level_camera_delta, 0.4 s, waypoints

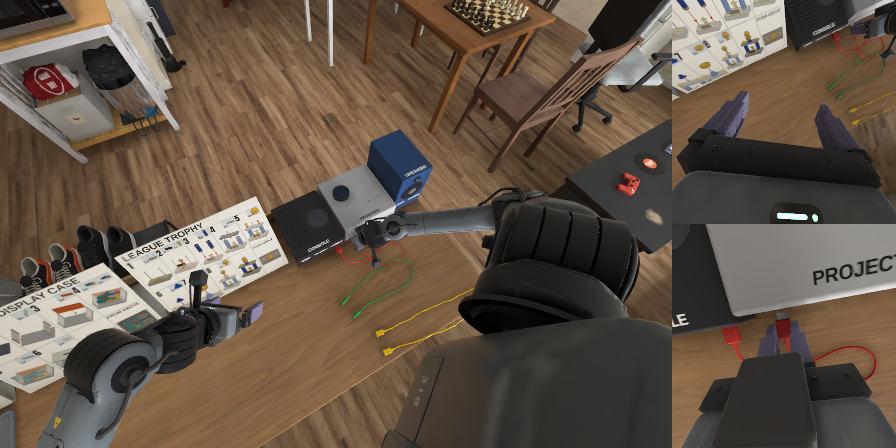R 84 930 392, -17 94 31, 88 0 48, 20. L -230 643 106, 11 90 41, 99 -7 -12, 94. Base. Camera 980, 0 90 44, 100 0 0

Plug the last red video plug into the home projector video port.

R500499500495500497480 B500500500
